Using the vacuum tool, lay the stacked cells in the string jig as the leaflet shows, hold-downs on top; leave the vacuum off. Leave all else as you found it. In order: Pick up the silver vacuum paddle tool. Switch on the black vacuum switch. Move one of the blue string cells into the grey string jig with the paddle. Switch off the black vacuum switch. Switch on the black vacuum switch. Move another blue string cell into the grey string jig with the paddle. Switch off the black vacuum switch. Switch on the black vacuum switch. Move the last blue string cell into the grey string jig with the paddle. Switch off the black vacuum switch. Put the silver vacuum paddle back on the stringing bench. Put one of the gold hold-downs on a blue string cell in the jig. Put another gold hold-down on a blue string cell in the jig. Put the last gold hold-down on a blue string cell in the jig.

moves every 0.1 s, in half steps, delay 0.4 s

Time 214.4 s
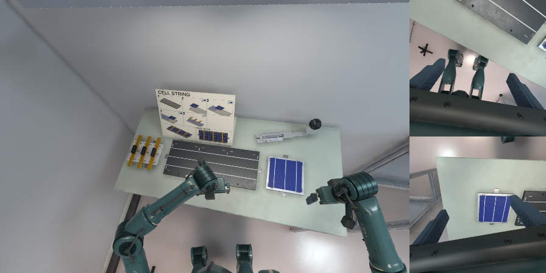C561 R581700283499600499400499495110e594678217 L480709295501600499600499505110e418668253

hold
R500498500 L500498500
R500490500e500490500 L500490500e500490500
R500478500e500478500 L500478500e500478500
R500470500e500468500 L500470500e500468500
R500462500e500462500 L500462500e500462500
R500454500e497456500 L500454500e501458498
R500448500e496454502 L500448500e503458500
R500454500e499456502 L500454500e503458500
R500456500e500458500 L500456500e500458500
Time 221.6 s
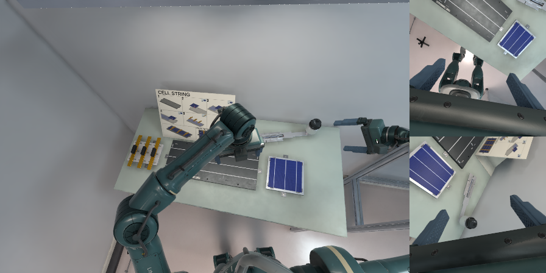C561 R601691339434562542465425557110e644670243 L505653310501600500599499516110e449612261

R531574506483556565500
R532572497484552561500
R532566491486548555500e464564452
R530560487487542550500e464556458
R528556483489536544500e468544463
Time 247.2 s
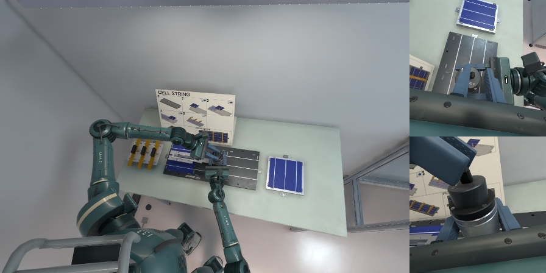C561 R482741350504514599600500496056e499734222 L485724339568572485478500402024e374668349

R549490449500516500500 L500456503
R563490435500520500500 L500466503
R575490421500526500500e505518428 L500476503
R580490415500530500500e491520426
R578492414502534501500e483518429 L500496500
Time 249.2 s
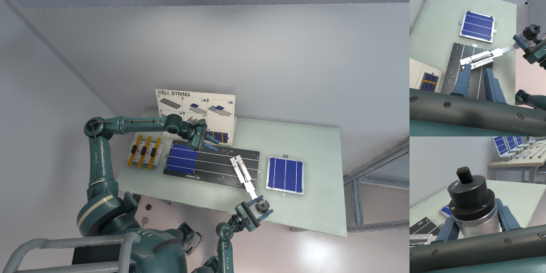C561 R535738286587515547548500412056e487744186 L486704342568572484478499402024e373662348

R562510482502534501500
R567512491502526501500
R561514499502518501500
R546510500502510501500
R529506502500506500500
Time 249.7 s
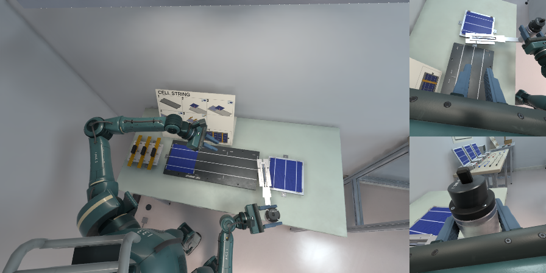C561 R546739276598514514514499401056e483745195 L485704342568572484478499402024e373662348

R514502501
hold
hold
hold
R500508500503500500500
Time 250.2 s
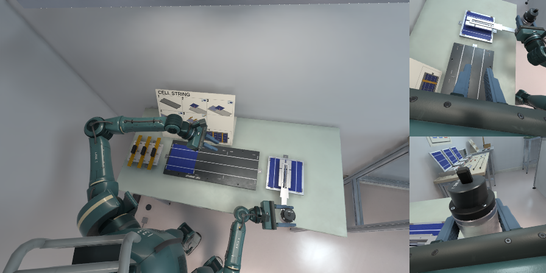C561 R561742275599515497497499400056e488743204 L486704342568572484478499402024e373662348

R500516500
R500514500503498500500
R500508500
R498504499
R500502500
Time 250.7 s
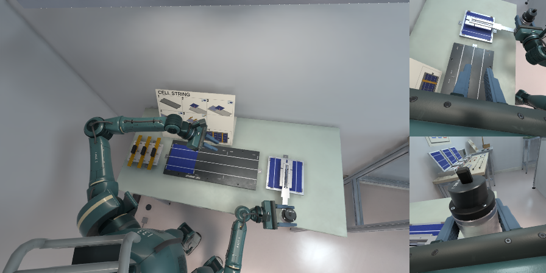C561 R562743275599515497497500400056e488743205 L486704342568572484478499402024e373662348

R500500500
R500498500
R500492500
R500486500
R500474500
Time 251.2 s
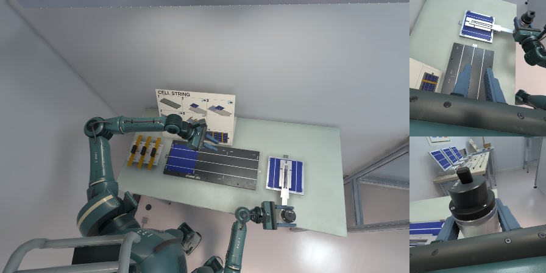C561 R562745275599514498498501400056e488743204 L486704342568572484478499402024e373662348

R498468499
R498478499
R500490500
hold
hold
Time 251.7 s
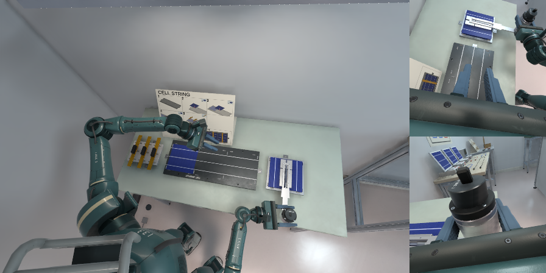C561 R562742275599515498498500400056e488743204 L486704342568572484478499402024e373662348

hold
R491496498501494498500
R484492495501488498500
R478488496501480498500
R477486500501474498500
R481488505501470498500
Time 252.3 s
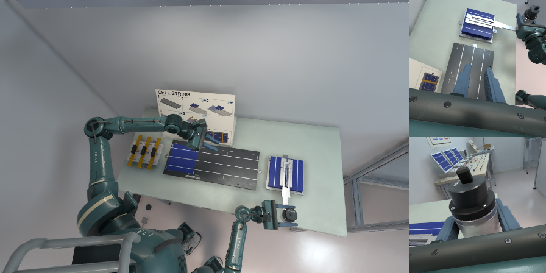C561 R562740275599515498498500400056e488743204 L486704342568572484478499402024e373662348

R485490513501466498500
R490492523501464498500
R494494528501466498500
R496496535503466500500
R495498539502464501500
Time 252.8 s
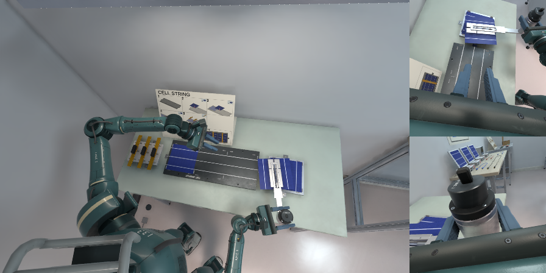C561 R556737275597514518518500402056e488744192 L486704342568572484478499402024e373662348

R492498544500464500500
R491498548500464500500 L501500498
R488498551502464501500 L512500497
R486498555502464501500 L525500494
R483498558501466498500 L538502494
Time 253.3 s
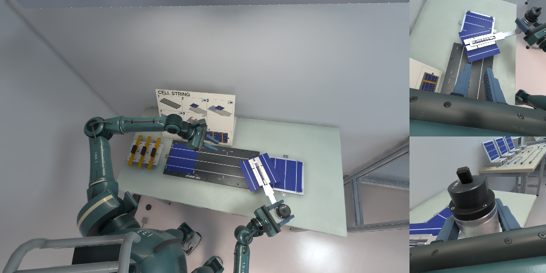C561 R554737283585514550550500414056e496742182 L486704342568572484478499402024e373662348

R479496560503466500500 L546502492
R474498563502464501500 L556502490500498500500
R473498565500464500500 L563502487
R469498570500464500500 L568502487e568488504
R464500573500464503500 L567502488
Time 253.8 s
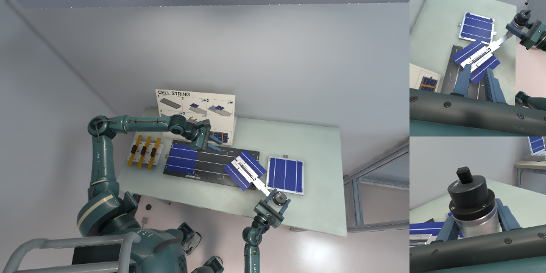C561 R550737298564514576577500436056e508737181 L491705341568572484478499402024e378662349

R455500579500464503500 L565502487501498498500
R445502582502464501500 L565504487
R440506582500468500500 L564506489
R438512578499472502500 L558510489
R443512567500478503500 L544518491
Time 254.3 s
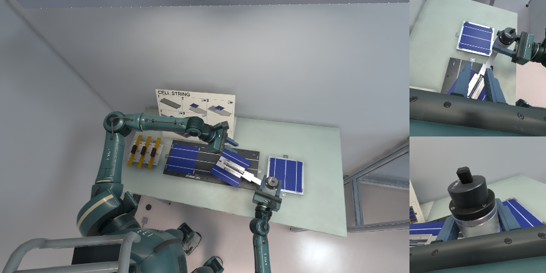C561 R542737316535514593594500465056e520729190 L508705338568572485479499402024e395659351

R453512552500486503500 L526526495498498499500e528504493
R465508536500492500500 L511524499e512502497
R476504522500494500500 L503516500e503506500
R487500510 L498510499
hold
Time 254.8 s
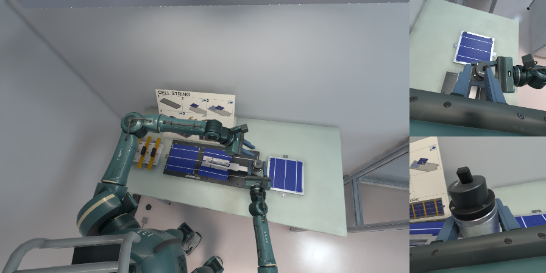C561 R527740337507514599600500493056e524724207 L524708335568572485479500402024e412661349

R500500500500500503500
hold
L500500500
R498504499499500502500 L500508500
R497508500498502503500 L498514499503502500500
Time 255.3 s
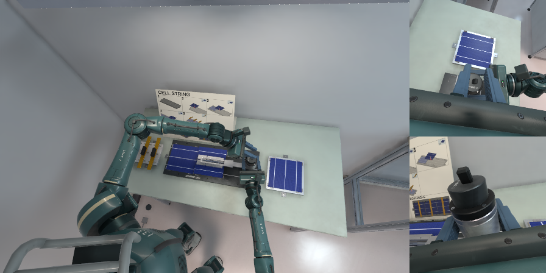C561 R521741342503514599600499498056e522724213 L526713335569571486480499402024e413662349

R500506500 L498512499
L500504500500500500500
hold
L500500500
R500500500 L500504500
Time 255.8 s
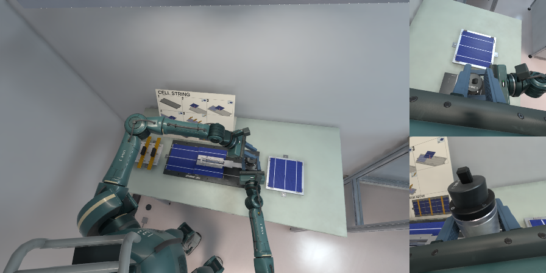C561 R521743342503515599600500497056e522724213 L525714335569571486480500402024e413663349

R500504500 L500520500
R500508500 L501538498
R500510500 L501546498
R500510500 L500546500
R500510500 L499538502
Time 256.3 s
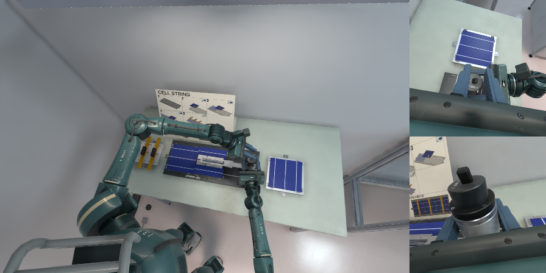C561 R521743342503515599600500497056e522724213 L525715335569571486480500402024e414663349

R501508498 L500530500
R501504498 L502516501500502500500
L501506506
L502500514
L503500520
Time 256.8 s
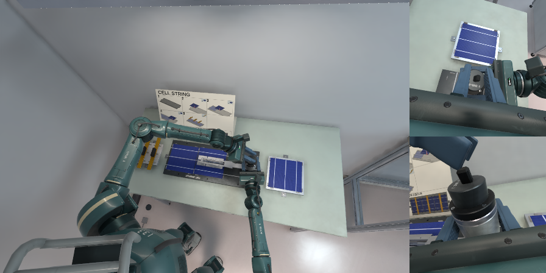C561 R521746343503515599600500497056e520726214 L525726335569571486479500402024e415669348

L502502514
hold
L498500493
L497500485e500484500
L498500486
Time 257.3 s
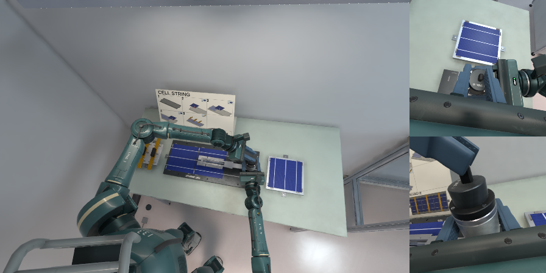C561 R522747343503515599600501497056e519726214 L526728337568571485478500402024e415671348

hold
hold
L500498500
hold
hold
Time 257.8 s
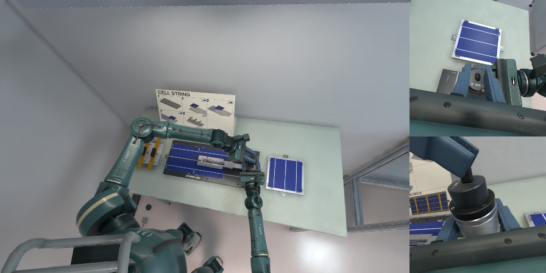C561 R522746343503515599600501497056e519726214 L526728336569571485479500402024e415670348

L500498500
hold
L500498500
hold
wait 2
R500492500 L500492497
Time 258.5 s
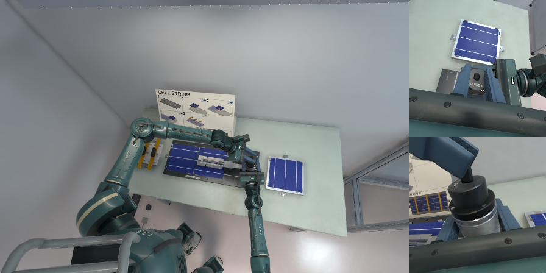C561 R522746343503515599600501497056e519726214 L526728335568571485479500402024e415670348

R498484499 L498486493502500501500
R497478500 L499482492
R500480500 L497484490
R500488500 L497490485
R500494500 L496496482
L497500485
L499498494
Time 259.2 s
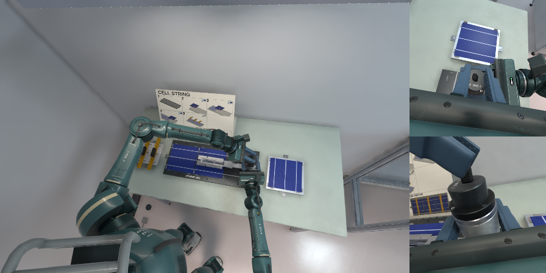C561 R521744342503515599600500497056e521724213 L525726335568572486479501402024e415668348

L501478506499500502500
R501498498 L501454511
R507496488500502500500 L501444511
R517494475500506500500 L502444507
R529490459500512500500e500518460 L502448507e497474498
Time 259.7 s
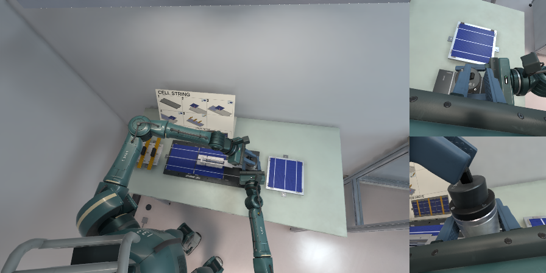C561 R522743342503515599600500497056e521724213 L525724332568572486479501402024e415666348

R538488446502518501500e497524448 L501454506
R547488428502526501500e491526433 L500466503
R554486416502532501500e480526427 L502476501
R553490414500534500500e469530431 L500488500
R548494418500536500500
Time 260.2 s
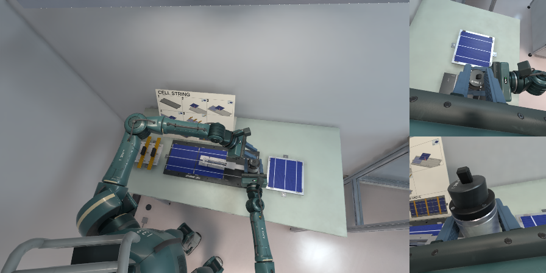C561 R525741337508515599600500492056e522725208 L526711334568572485479500402024e414661348

R540496425502536501500
R535498428502536501500
R531500430502536501500
R528500433502536501500
R522498439500536500500
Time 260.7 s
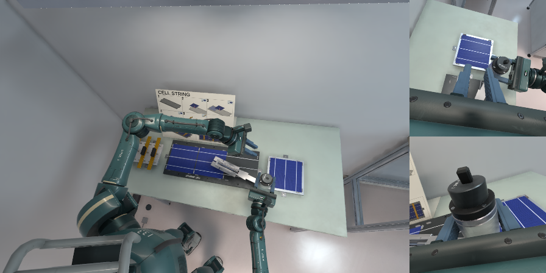C561 R539739316536515592593500464056e517732190 L526705334568572485479500402024e413658348

R518498441500538500500
R514500445502536501500
R513500447502536501500
R510500450502536501500e446518514
R507500455502536501500
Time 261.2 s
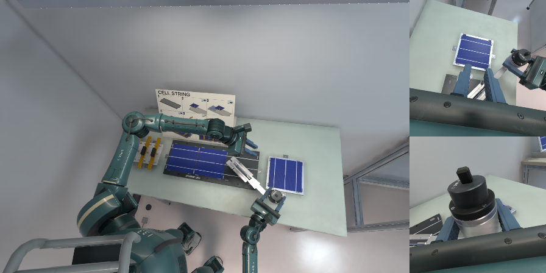C561 R547738297565515575576500435056e504739182 L526705335568572485479500402024e413659348

R505500461500536500500
R504500462500536500500
R503500467502536501500
R506502472502536501500
R511504479503534500500
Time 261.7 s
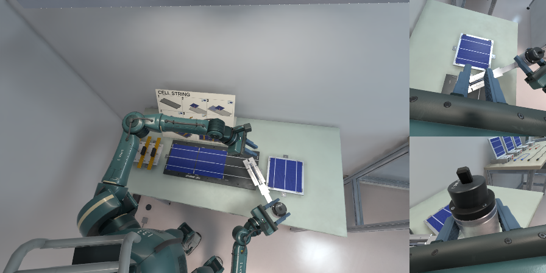C561 R551738283586515548549500413056e491744184 L526705335568572485479500402024e413659348

R518506486503532500500
R528510496500528500500
R535514504500522500500
R531514506502514501500
R522510504502508501500
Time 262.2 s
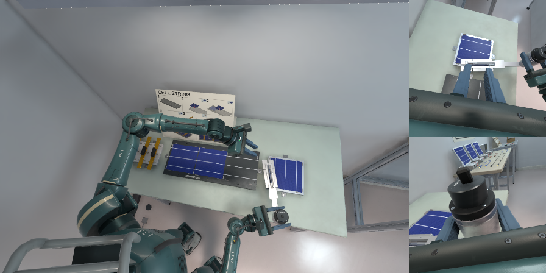C561 R553739275598515516516500401056e482745194 L526705335568572485479500402024e413659348

R510504503502504501500
hold
R500498500
R500498500501500498500
hold
